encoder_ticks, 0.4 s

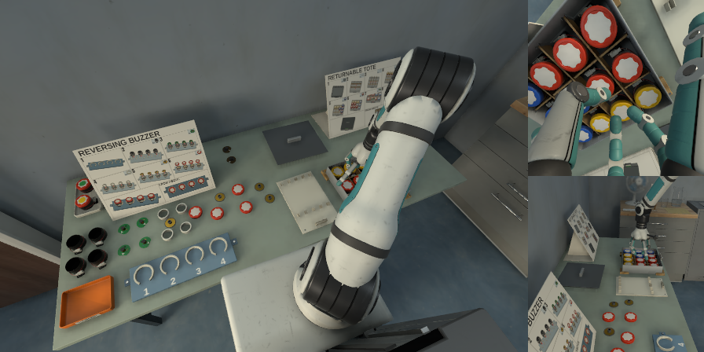R joints 46 41 102 1 36 -49, 437 -388 905, 2 -1 -100, 100 3 2, 33, tips 0 -25 147, 112 -37 130, 14 20 147, -14 19 147, -108 -35 133. Torso joints 752. Base. Camera 10 160 1688, 55 -19 -82, -33 -95 0
2572,2519,3208,2058,2452,1496,33,0,-25,147,112,-37,130,14,20,147,-14,19,147,-108,-35,133,752,0,0,2048

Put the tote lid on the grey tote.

2467,2575,3098,2054,2505,1610,34,0,-25,147,112,-36,130,15,20,147,-15,20,147,-112,-36,129,752,0,0,2048
